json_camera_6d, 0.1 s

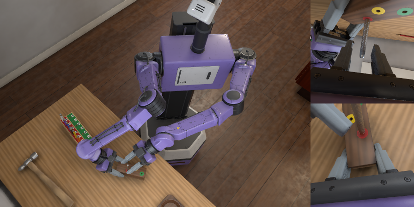R -150 297 1275, 65 52 56, -22 83 -51, 49. L -118 267 1193, -76 62 19, 52 75 -41, 40. Camera 1280, 6 -51 -86
{"right": {"position": [-0.150, 0.297, 1.275], "rotation": [0.727, -0.206, -0.656, -0.224, 0.831, -0.509], "gripper": 0.049}, "left": {"position": [-0.118, 0.267, 1.193], "rotation": [0.398, 0.212, 0.892, 0.515, 0.753, -0.409], "gripper": 0.040}}

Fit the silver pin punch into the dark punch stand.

{"right": {"position": [-0.150, 0.298, 1.275], "rotation": [0.726, -0.206, -0.656, -0.223, 0.832, -0.508], "gripper": 0.039}, "left": {"position": [-0.118, 0.267, 1.193], "rotation": [0.399, 0.212, 0.892, 0.515, 0.753, -0.409], "gripper": 0.040}}
